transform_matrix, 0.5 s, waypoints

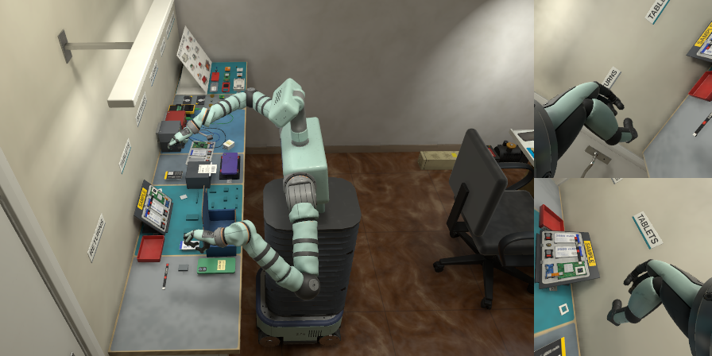R 576 -200 225, 50 6 -86, 64 64 42, 19, tips 13 17 90, 14 62 91, 6 37 62. L 430 402 270, 56 5 -83, -82 17 -54, 12, tips 15 -22 90, 14 -56 92, 6 -37 62. Base. Camera 190 1380 1450, -1 -75 -66, -100 2 0
right matrix: -0.578 0.642 0.504 0.576 0.764 0.643 0.058 -0.200 -0.287 0.418 -0.862 0.225; gripper: 0.019; thumb: 0.013 0.017 0.090; index: 0.014 0.062 0.091; middle: 0.006 0.037 0.062
left matrix: -0.112 -0.823 0.557 0.430 -0.984 0.170 0.053 0.402 -0.138 -0.543 -0.829 0.270; gripper: 0.012; thumb: 0.015 -0.022 0.090; index: 0.014 -0.056 0.092; middle: 0.006 -0.037 0.062
base: 0.000 0.000 0.000

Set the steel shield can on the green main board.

right matrix: -0.905 0.282 0.317 0.574 0.316 0.947 0.061 -0.157 -0.283 0.155 -0.946 0.185; middle: 0.006 0.037 0.063
left matrix: -0.113 -0.823 0.557 0.430 -0.984 0.170 0.052 0.402 -0.138 -0.542 -0.829 0.270; gripper: 0.011; index: 0.015 -0.055 0.092; middle: 0.006 -0.037 0.061
